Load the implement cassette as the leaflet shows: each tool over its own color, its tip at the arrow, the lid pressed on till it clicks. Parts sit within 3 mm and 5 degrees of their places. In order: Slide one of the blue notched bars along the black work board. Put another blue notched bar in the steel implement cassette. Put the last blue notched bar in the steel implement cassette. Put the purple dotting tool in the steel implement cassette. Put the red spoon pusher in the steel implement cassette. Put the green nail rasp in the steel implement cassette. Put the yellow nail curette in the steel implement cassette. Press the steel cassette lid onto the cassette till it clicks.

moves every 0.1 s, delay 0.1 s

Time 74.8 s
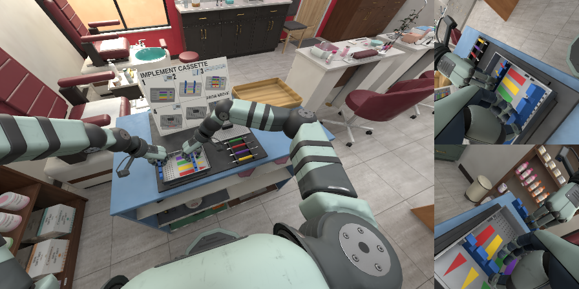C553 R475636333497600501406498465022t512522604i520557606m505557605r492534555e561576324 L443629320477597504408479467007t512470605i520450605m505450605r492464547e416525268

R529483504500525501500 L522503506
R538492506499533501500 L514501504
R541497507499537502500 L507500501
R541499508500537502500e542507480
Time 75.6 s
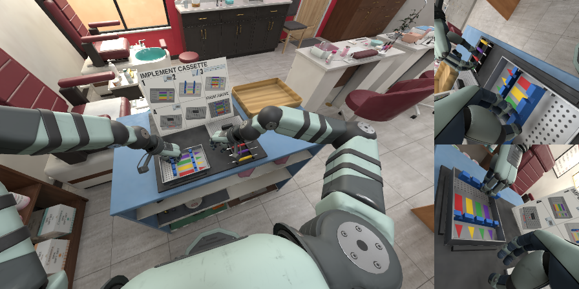C553 R505628340494600504417493555022t512522604i520557606m505557605r492534555e594576311 L455631325476597505408479466007t512470605i520450605m505450605r492464547e422527273

R538500507502535501500
R533502506501531501500e503499498
R523504504501522501500e499501500 L499500499
R513506502501513500500e497499502
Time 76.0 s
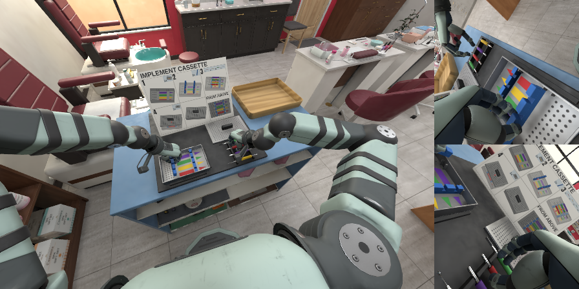C553 R520628343496600508451490587022t512522604i520557606m505557605r492534555e599574307 L455631325476597505408479466007t512470605i520450605m505450605r492464547e422527273

hold
R500500499
hold
hold
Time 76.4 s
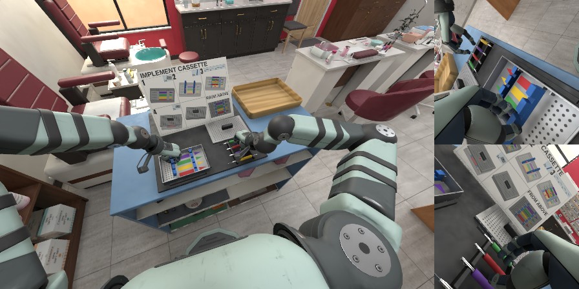C553 R525630344496599510467489594022t512522604i520557606m505557605r492534555e599574307 L455631325476597505408479466007t512470605i520450605m505450605r492464547e422527273

hold
hold
R498500498 L499499499
L498499499
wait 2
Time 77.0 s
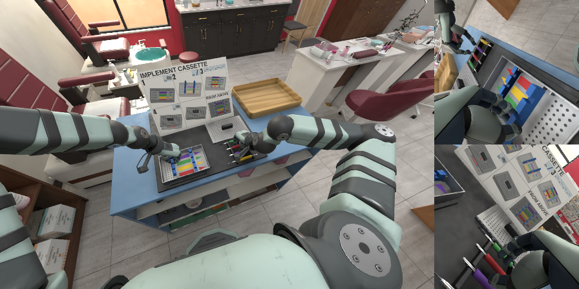C553 R525630344497599510466489594022t512522604i520557606m505557605r492534555e599574307 L454631325476597505408479466007t512470605i520450605m505450605r492464547e421527273

hold
L501500498
L502501497501501498500
L503501496501502495500
L501502497501501496500
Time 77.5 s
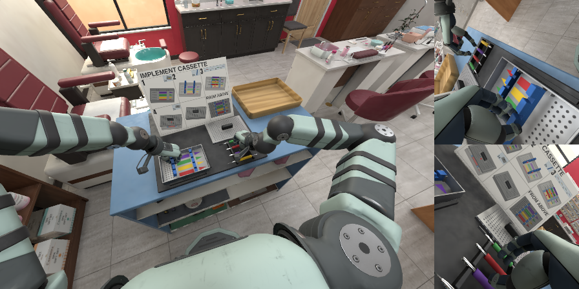C553 R525630344497599510466489594022t512522604i520557606m505557605r492534555e598574307 L455632325479598506407482467007t512470605i520450605m505450605r492464547e421527273

L500502498
L500503498
L500504499
L499503500
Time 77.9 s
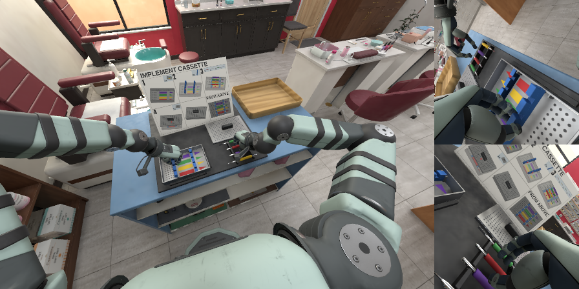C553 R525630344497599510466489594022t512522604i520557606m505557605r492534555e599574307 L456633324481598506407484468007t512470605i520450605m505450605r492464547e419529273

L499501502
L499502501501500500500
L499503499
L499503499502500501500
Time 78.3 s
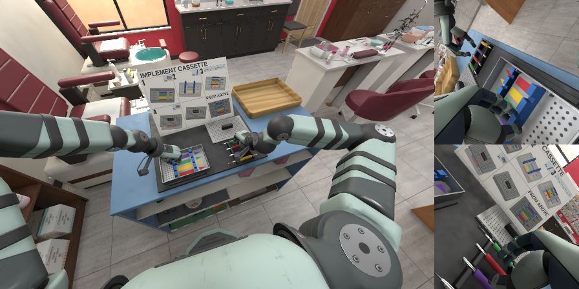C553 R525630344497599510466489594022t512522604i520557606m505557605r492534555e599574308 L455635325481598507407484468007t512470605i520450605m506450605r492464547e419530274

L500504498504500501500
L500504498503500501500
L500503498e497504501
L501501498501500499500
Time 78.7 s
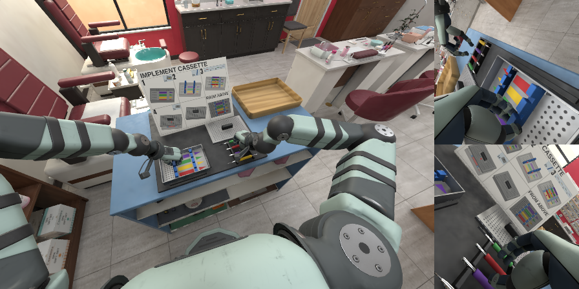C553 R525630344497599510466489594022t512522604i520557606m505557605r492534555e599574308 L455636325480597510407484467007t512470605i520450605m506450605r492464547e419530275

L501500498502500497500
L499500498504500492500
L496501498505500487500
L496503498504500487500
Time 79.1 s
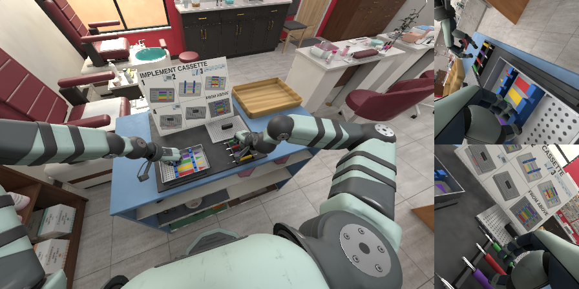C553 R525630344496599510466489594022t512522604i520557606m505557605r492534555e598574307 L456636325488598515406494466007t512471605i519450605m505450605r492464547e415532274

L496504498503500492500
L498504498502500496500
L499505498
L499505498
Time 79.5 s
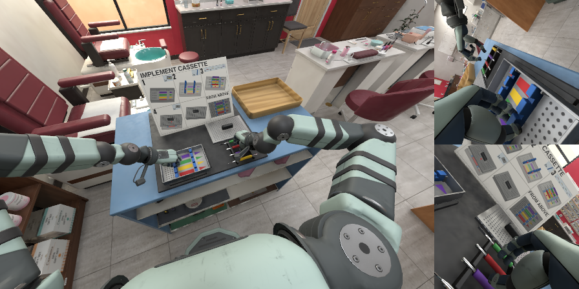C553 R525630344497599510466489594022t512522604i520557606m505557605r492534555e599574307 L455638324499598518406506466007t512470604i520450605m506450605r492464547e407538272

L499505499
L499504499
hold
hold
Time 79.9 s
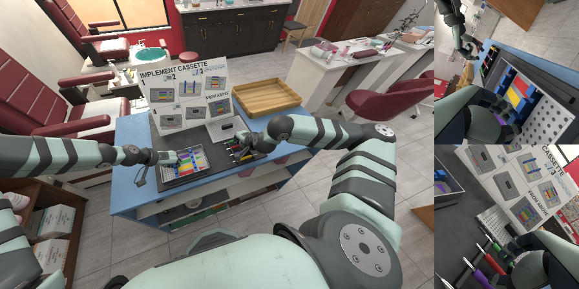C553 R525630344497599510466489594022t512522604i520557606m505557605r492534555e599574308 L455640324499598518406506466007t512470604i520450605m506450605r492464547e406539273

R503506497500501500500t500502500i500497499m500498500 Lt500494499i500503499m500503499
R506512496t501504499m500499500 Lt501500500i500501500m500501500
R508515497500500500500t500501500i500498500 Lt500501500i500499500m500499500
R508516499t500501500i500501500
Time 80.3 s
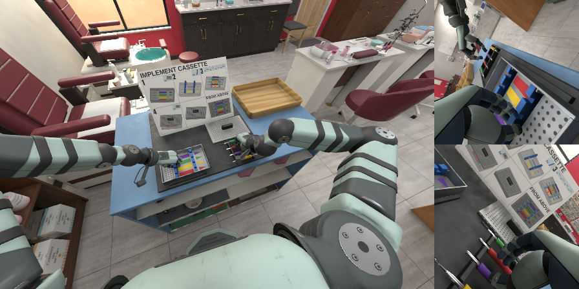C553 R527634343497599510467490594018t513524604i520554605m505556605r492534555e600575306 L455640325499598519406506466009t513471605i520450605m506450606r492464547e406539273

R507516501t500504500i500499500m500498500r500500499 L499498498t500501500i500499500m500499500
R505514501t500499500i499500500m500501500r499500500 L499494499t500501500i500499500m500499500
R503507501t500503500i500497500m500498500r500500499 L500487499t500505500i500495500m500495500
Rt500498500i500500501m500499500r500500501 L499479498t500506500i500493500m500494499r500501504
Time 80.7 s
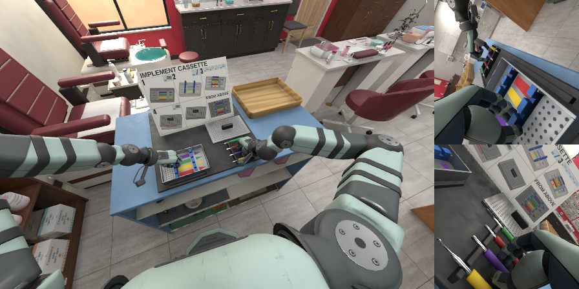C553 R530641344497599510467490594017t513525604i520554605m505555605r491534555e604578302 L455639324499598518406505466012t512472605i520448605m506448606r492464547e406539272

L493472495499497500500i500495500m500496500r500501505
Ri500501500 L485470491498494500500i500499500r500500506
L473472485496489499500r500501505
L462477480494484499500r500501504
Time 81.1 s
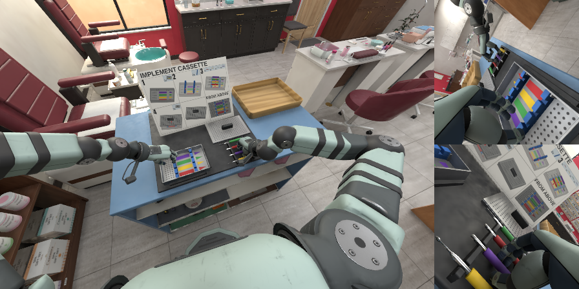C553 R530641344497599510467490594017t513524604i520554606m505554605r492534556e604578302 L452628323498599517408505462022t512478605i520442605m506443606r492465551e405531264

L457480477494482499500
L456481476494481498500
L457481477494482498500
L461483479494483498500e489496461
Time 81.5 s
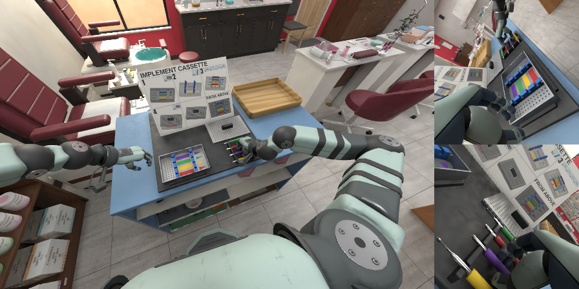C553 R530640344497599510467490594018t513524604i520554605m505554605r492534556e605579302 L431618312498600506424502436022t512478605i520443605m506443606r492466555e398524246

L469487484495487498500
R500500499 L479491488497491499500
L489495494498495500500
hold
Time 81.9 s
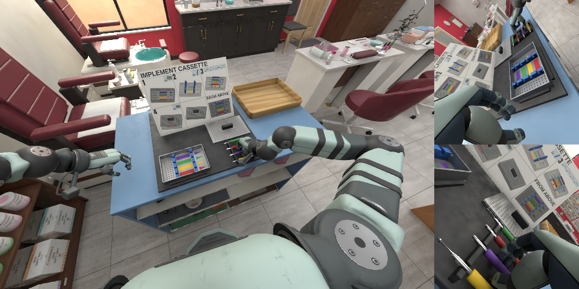C553 R530641344497599510467490594018t513524604i520554605m505554605r492534556e605579302 L419613306500600500436500423022t512478605i520443605m506443606r492466555e395523232

L500499500500500500500
L501499499
Rt500501500i500498500m500499500
Rt500504500i500495500m500496500
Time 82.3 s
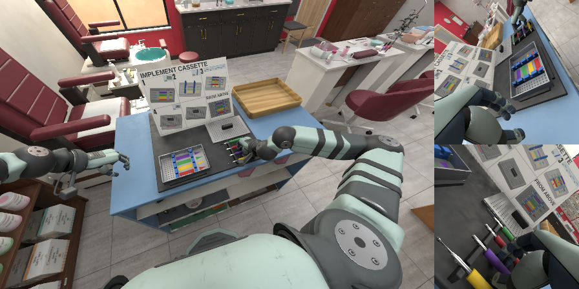C553 R530641344497599510467490594017t513524604i520554605m505554605r492534556e605579302 L419613305500600500437500423022t512478605i520443605m506443606r492466555e395523231

hold
Ri500495500m500496500
Rt500503500i500495500m500496500
Rt500499500i500499500m500496500
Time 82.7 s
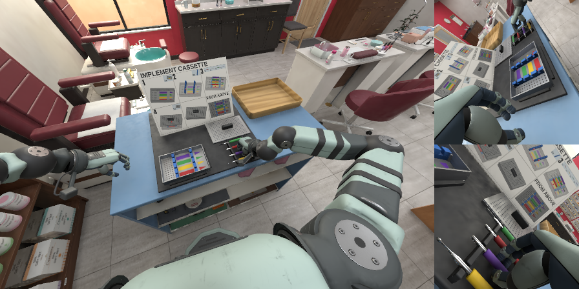C553 R530641344497599510467490594010t513527604i520550606m505550605r492534556e605579302 L419613305500600500437500423022t512478605i520443605m506443606r492466555e395523231

Rt500503499i499498499m500499499r500500499
Rt500505499i499497499r500500497
R501498498
R501490498t500505499i500496499m500497499
R499481499r500500498
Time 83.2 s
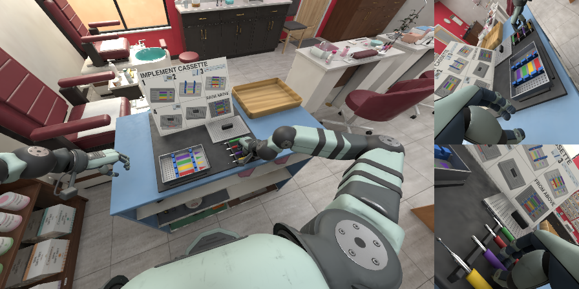C553 R530640344497599510467490594009t513528604i520550606m505550605r492534553e605578302 L419613305500600500437499423022t512478605i520443605m506443606r492466555e395523230

R494474499i499495498r500500498
R487472498501500501500r500500498
R473479496503500501500t501506498i499497499r500501498e472484525
R459489495505500501500e454478534
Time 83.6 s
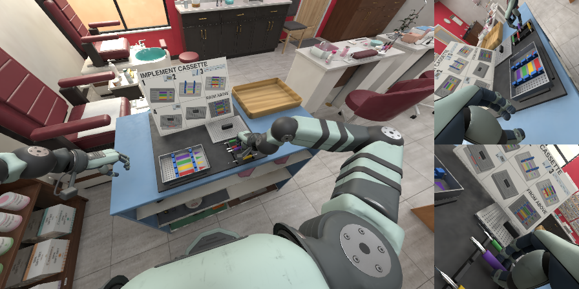C553 R526629344495599511467488594008t512527604i520548605m505549605r492534551e601573306 L419613306500600500437499423022t512478605i520443605m506443606r492466555e395523231

R451496495506500502500e441472535
R449499495507500502500e433469529
R449499494507500502500e424467521
R449499493506501502500e419467511
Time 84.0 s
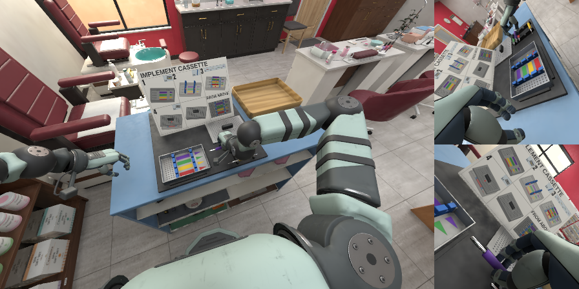C553 R504628342493598520467478592008t513528604i520549606m505549605r492535550e577562319 L419613305500600500437499423022t512478605i520443605m506443606r492466555e395523230

R450499493506501502500e419471500
R450500493507500502500e421475490
R449500493507500503500e424479481
R450500493506500503500e430485474
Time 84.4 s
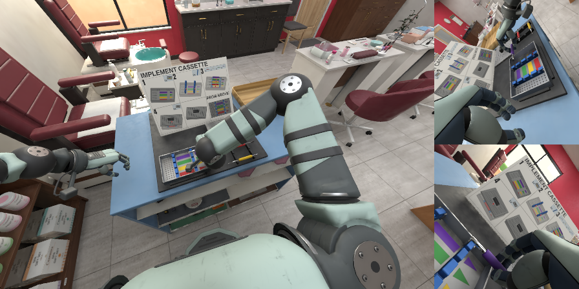C553 R481628340490595530468468589008t513528604i520549606m505549605r492535550e542548320 L419613305500600500437500423022t512478605i520443605m506443606r492466555e395523230

R456505494506500502500e442497475
R463510495505500502500e456511482
R478515497 L502499500
R492517499501500501500
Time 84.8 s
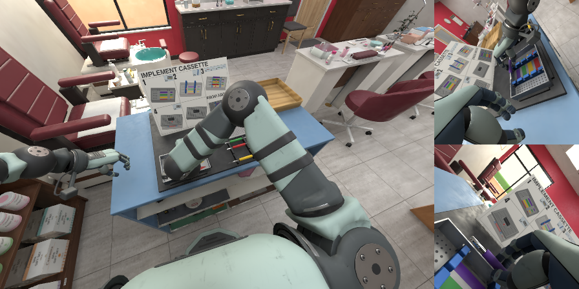C553 R463631339487592538470460587008t513528604i520549606m505549605r492535550e516547310 L420613306500600500437500423022t512478605i520443605m506443606r492466555e396523231

R499511499
hold
hold
hold
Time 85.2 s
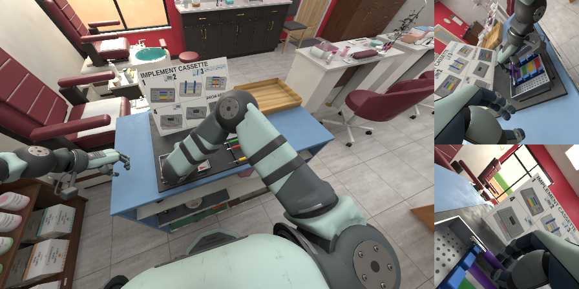C553 R461635339487591538470460586008t513528604i520549606m505549605r492535550e512551309 L420613305500600500437499423022t512478605i520443605m506443606r492466555e396523231

hold
hold
R503499500
R504499500
hold
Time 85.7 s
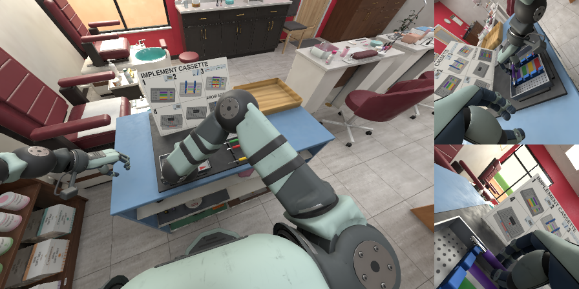C553 R462635339487592538470460586008t513528604i520549606m505549605r492535550e512551309 L420613306500600500437500423022t512478605i520443605m506443606r492466555e396523231

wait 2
R501499499
R500498499500500501500
R500498498
R501501498500500501500
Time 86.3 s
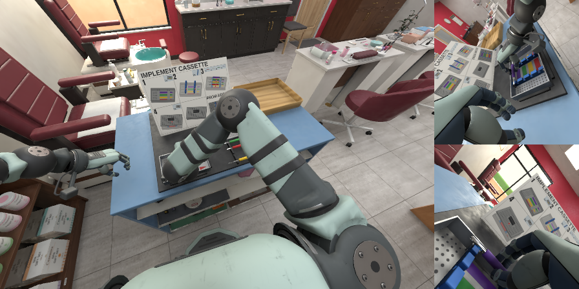C553 R462635339486591538470459586008t513528604i520549606m505549605r492535550e513551309 L420613306500600500437500423022t512478605i520443605m506443606r492466555e396523231

R501504499
R501505499
R501505499
R501505499
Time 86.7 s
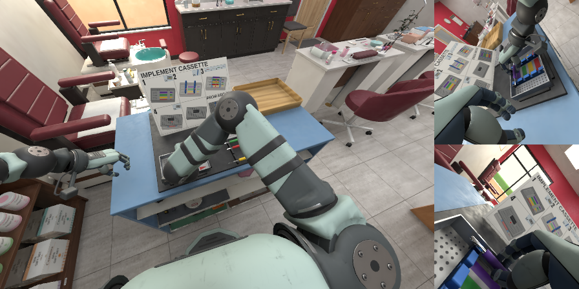C553 R462637339486591538470459587008t513528604i520549606m505549605r492535550e512552309 L420613306500600500437500423022t512478605i520443605m506443606r492466555e396523231

R501505499
R502505499
hold
hold
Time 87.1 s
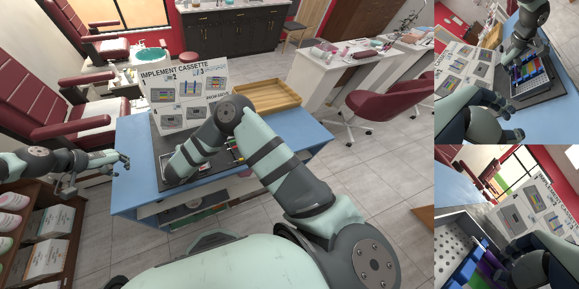C553 R462639339486591538471459586008t513528604i520549606m505549605r492535550e511554310 L420613306500600500437500423022t512478605i520443605m506443606r492466555e396523231

R501499499
hold
Rt501504499m500498499
Rt500502500i500499500m500499500
Rt500499500i500501500m500501500
hold
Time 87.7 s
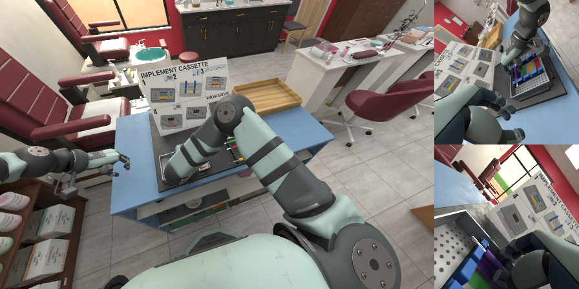C553 R462639339486591538470459586009t513527604i520549606m505549605r492535550e511554310 L420613306500600500437500423022t512478605i520443605m506443606r492466555e396523231

Rt500499500i500501500m500501500
Ri500501500m500502500
hold
R501497499i500501500
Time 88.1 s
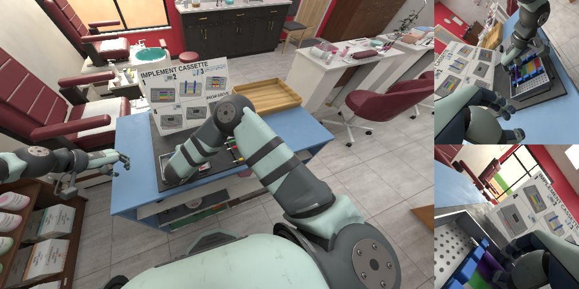C553 R462639339486591538470459586012t512526604i520550606m505550605r492535550e511554310 L420613306500600500437500423022t512478605i520443605m506443606r492466555e396523231

R501494499t500501500
R502489500i500502500m500501500r500500501
R504483500i500502500r500499503
R511478502499500500500r500499504
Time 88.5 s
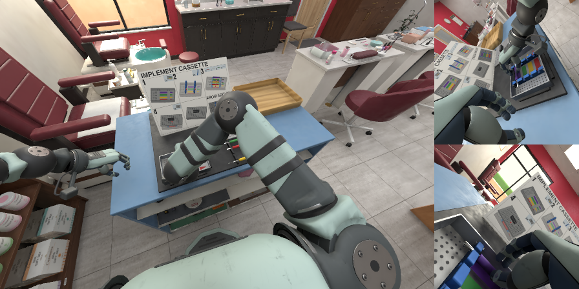C553 R462636339486591538470459586012t513527604i520551606m505552605r492535550e512552309 L420613306500600500437500423022t512478605i520443605m506443606r492466555e396523231

R521477504497500499500t500499500r500499504
R534484507496500498500
R544493510494500498500e550487516
R549498512493500498500r500500501
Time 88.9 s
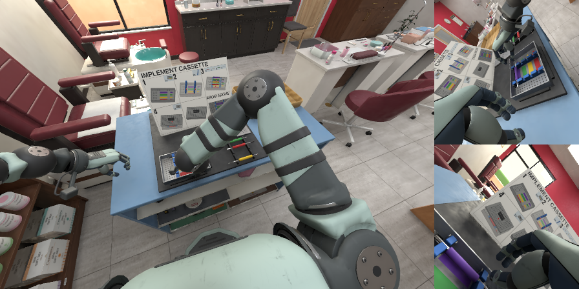C553 R473628342488593534470464588014t512526604i520552606m505552605r492534555e523543312 L420613306500600500437500423022t512478605i520443605m506443606r492466555e396523231

R550499512493499498500
R549499511493499497500
R548499511494500497500
R548499511494500497500
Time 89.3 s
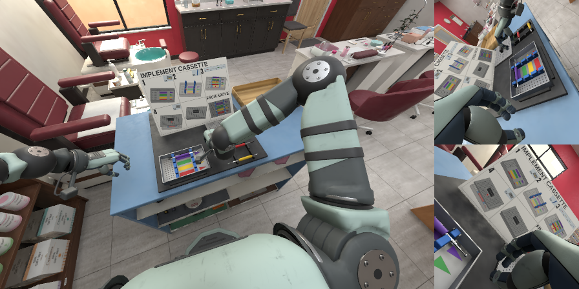C553 R494628347491597524468475591014t512526604i520553606m505552605r492534555e549539316 L419613305500600500437500423022t512478605i520443605m506443606r492466555e395523230

R548499512493500498500e566507490
R547499512493499498500e561509486
R545500511494499497500e551509484
R533503508496500498500
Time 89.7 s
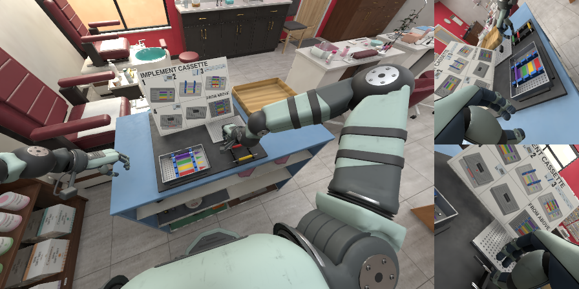C553 R515628352495599514467485593014t512526604i520553606m505552605r492534556e577540312 L419613305500600500437500423022t512478605i520443605m506443606r492466555e395523230

R521505504497500499500
R510503502
hold
R500500499
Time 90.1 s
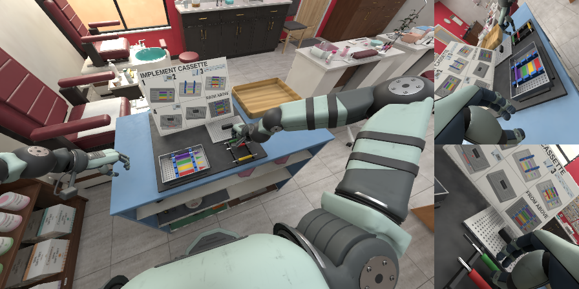C553 R523629354496599510467489594014t512526604i520553606m505552605r492534556e588544308 L419613306500600500437500423022t512478605i520443605m506443606r492466555e395523231

hold
hold
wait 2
R499499499
hold
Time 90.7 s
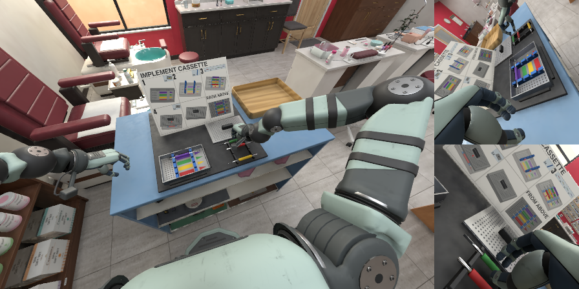C553 R523630354496599510467489594014t512526604i520553606m505552605r492534556e588544308 L419613305500600500437500423022t512478605i520443605m506443606r492466555e395523231

hold
hold
R504506496t500498500i500502499m500502500
R507513494
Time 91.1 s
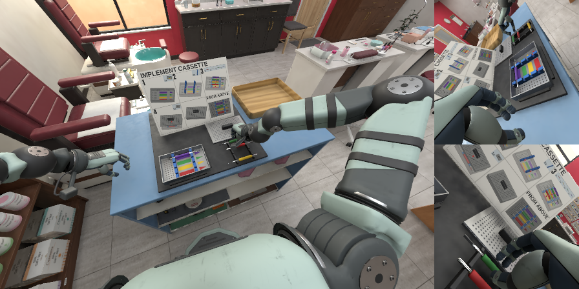C553 R523630354496599510467489594014t512526604i520553606m505552605r492534556e587544309 L419613305500600500437500423022t512478605i520443605m506443606r492466555e395523231

R509517495t500499500i500502500
R509518497
R507517499500501499500
R505514501
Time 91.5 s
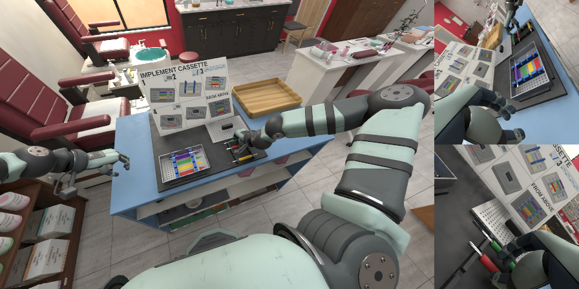C553 R526638352496599510467490594018t512524604i520555605m505554605r492534556e590548309 L419613306500600500437500423022t512478605i520443605m506443606r492466555e395523231

R502508501
hold
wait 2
R501499499
Rt500502500i500498500m500499500
